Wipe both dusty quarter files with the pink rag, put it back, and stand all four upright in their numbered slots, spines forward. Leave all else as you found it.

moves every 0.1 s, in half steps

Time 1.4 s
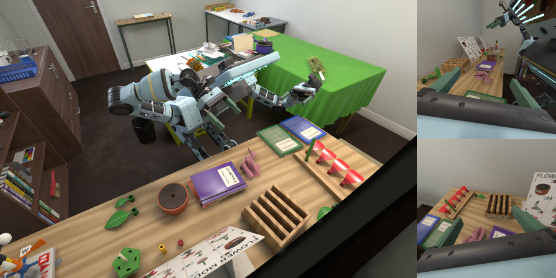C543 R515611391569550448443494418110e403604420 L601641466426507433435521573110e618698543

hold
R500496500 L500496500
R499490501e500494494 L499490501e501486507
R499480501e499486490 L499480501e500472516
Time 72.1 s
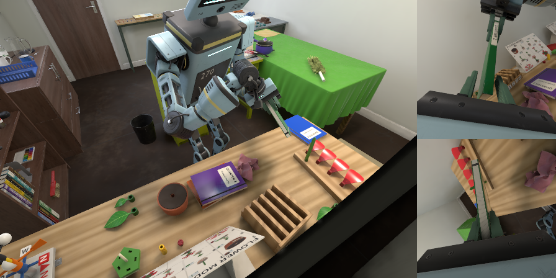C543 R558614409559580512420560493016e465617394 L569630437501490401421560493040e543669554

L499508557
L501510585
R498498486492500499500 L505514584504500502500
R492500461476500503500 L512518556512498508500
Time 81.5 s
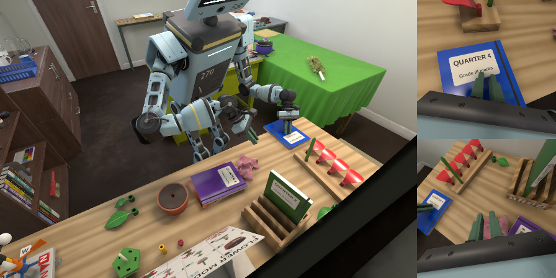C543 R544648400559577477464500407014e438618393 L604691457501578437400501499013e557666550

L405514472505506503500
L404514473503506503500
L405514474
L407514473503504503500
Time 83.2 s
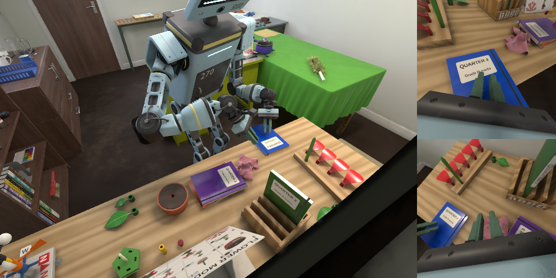C543 R544648400559577477464500407014e438618393 L575681455492558419401504512018e539669561

L516458563442492516510
L517472570450482528500
L518484572459476539507
R500500500 L517496568472476549500
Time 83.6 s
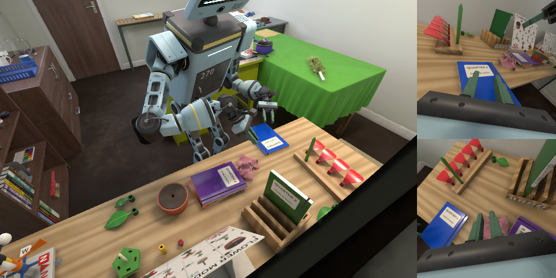C543 R544648400559577477464500407014e438618393 L579674469495524403401488502035e530666579

L513506560481480557506
L511514552488484559500
L507520544495490561503
L505522539496496562500
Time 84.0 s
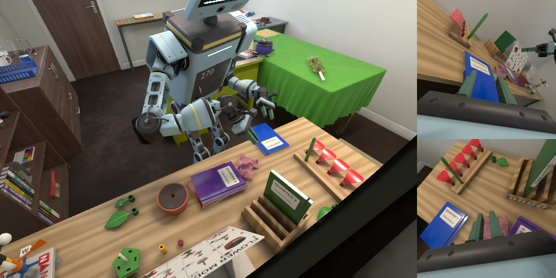C543 R544648400559577477464500407014e438618393 L581676481499514401416446493044e523664584

L505526536496500562500
L502530533499502562500
L500532530499504562500
L497536524498508561500
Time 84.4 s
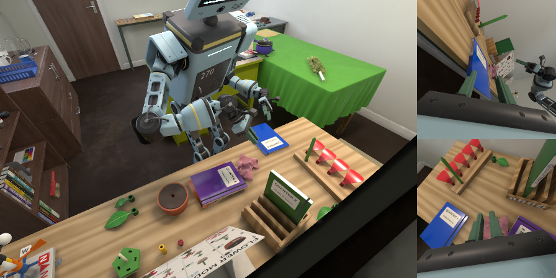C543 R544648400559577477464500407014e438618393 L582682488492511401449414494044e525663588

L497540521495510561500
L496546517495512561500
L496548511495512552500
L496544504495510537500
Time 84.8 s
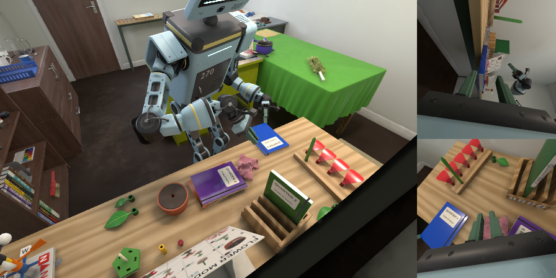C543 R544648400559577477464500407014e438618393 L582692492481502402490400500044e532664586

L496530501497506521500
L497514500499504508500
hold
hold
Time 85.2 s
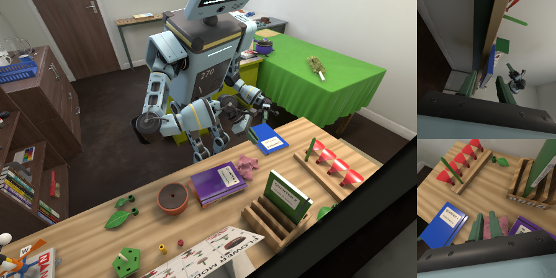C543 R544648400559577477464500407014e438618393 L581696492478499402500400501044e535665584

hold
L498498489
L496494474501500499496
L494490457
L489490446503500500491
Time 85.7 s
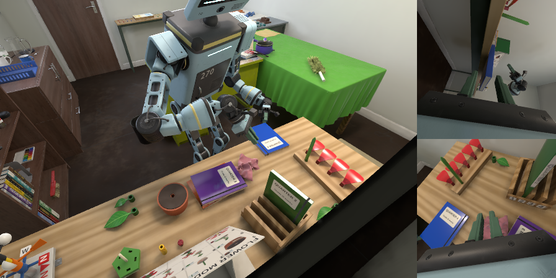C543 R544648400559577477464500407014e438618393 L580695487478500402500400500040e535666582

L487494437
L487496440
L490500453
L493500468
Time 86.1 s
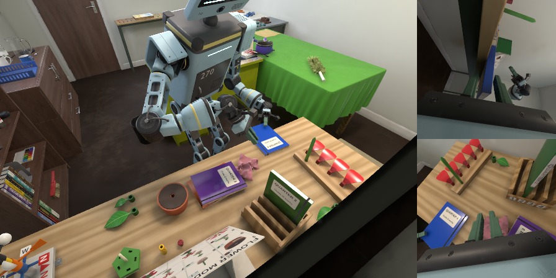C543 R544648400559577477464500407014e438618393 L578694475478500402500400500033e535667575

L497500484
L499500496500500500497
hold
L500500500500500500468
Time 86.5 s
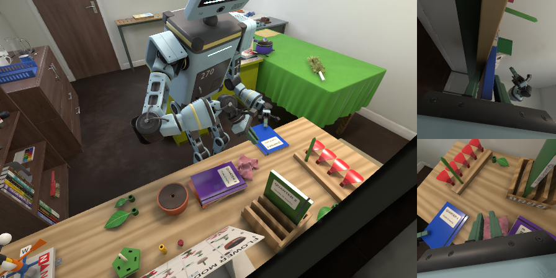C543 R544648400559577477464500407014e438618393 L577694473478501402500400499030e535667574

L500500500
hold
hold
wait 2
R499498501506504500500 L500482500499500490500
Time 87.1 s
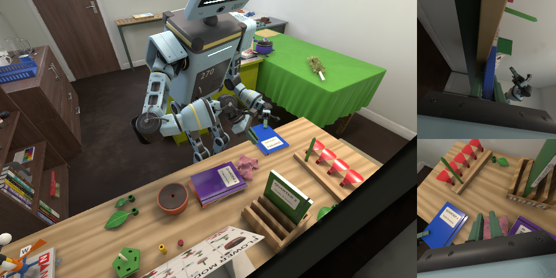C543 R544648400559577477464500407014e438618393 L577694473478500402499400500016e535668574

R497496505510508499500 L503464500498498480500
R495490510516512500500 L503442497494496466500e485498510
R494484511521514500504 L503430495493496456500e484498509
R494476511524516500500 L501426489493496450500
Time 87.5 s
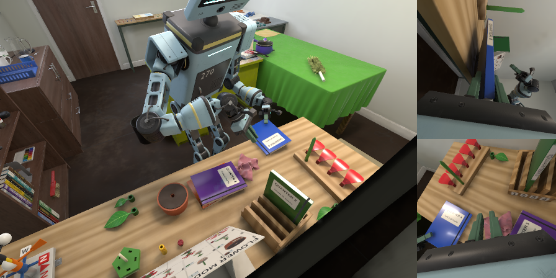C543 R543646402558579481456510411018e439617392 L577683472481503402476403501026e533667577

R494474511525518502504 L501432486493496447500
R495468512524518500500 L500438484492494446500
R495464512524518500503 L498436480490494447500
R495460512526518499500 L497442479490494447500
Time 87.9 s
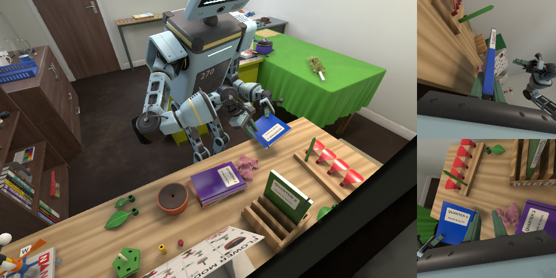C543 R542639404556582488445526421025e440616392 L577670468486506401439421504016e531667578

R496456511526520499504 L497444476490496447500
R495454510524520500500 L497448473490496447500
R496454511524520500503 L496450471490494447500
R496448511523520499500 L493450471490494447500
